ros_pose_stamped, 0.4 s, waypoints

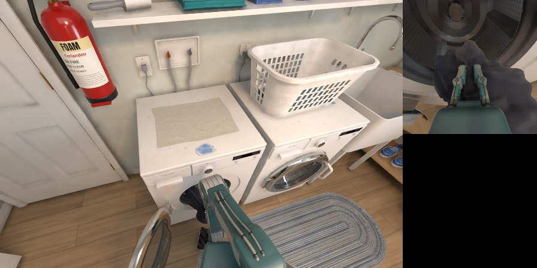R 395 229 451, 86 41 -30, 30 -89 -36, 14. Base. Head 14 48. Camera 18 175 1481, 65 16 -75, 24 -97 0
pose: {position: {x: 0.3953, y: 0.2289, z: 0.4505}, orientation: {x: -0.804, y: -0.023, z: -0.544, w: 0.238}}
gripper: {position: 0.0136}
base: {forward: 0.0000, left: 0.0000, turn_left: 0.000}
head: {pan: 0.243, tilt: 0.839}

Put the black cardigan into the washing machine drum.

pose: {position: {x: 0.5294, y: 0.3109, z: 0.4415}, orientation: {x: -0.773, y: -0.034, z: -0.576, w: 0.264}}
gripper: {position: 0.0086}
base: {forward: 0.0000, left: -0.0001, turn_left: 0.000}
